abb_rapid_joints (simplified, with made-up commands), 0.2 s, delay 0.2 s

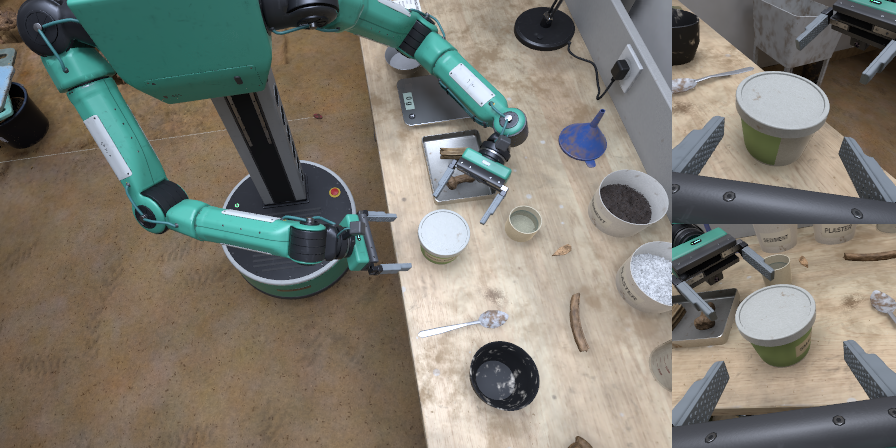R joints 43 -12 -64 71 -110 48 -41, 477 369 110, -9 88 -47, 99 11 0, 110. L joints -31 36 39 100 -67 69 -80, 399 526 88, 69 -64 -34, -68 -73 0, 110. Torso joints 759. Camera 860 291 1010, -44 -5 -90, 9 99 -10
T_ROB_R: MoveAbsJ [42.6,-12.1,-64.5,71.3,-110.4,47.8,-41.2], v10, fine, tool0;
T_ROB_R: g_MoveTo 110.0;
T_ROB_L: MoveAbsJ [-30.9,35.9,39.1,100.1,-66.7,68.9,-79.6], v10, fine, tool0;
T_ROB_L: g_MoveTo 110.0;
Set_torso [759.1];

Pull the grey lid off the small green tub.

T_ROB_R: MoveAbsJ [42.6,-12.1,-64.5,71.4,-110.5,47.8,-41.2], v10, fine, tool0;
T_ROB_L: MoveAbsJ [-25.1,35.3,30.5,98.7,-71.1,63.8,-79.5], v200, fine, tool0;
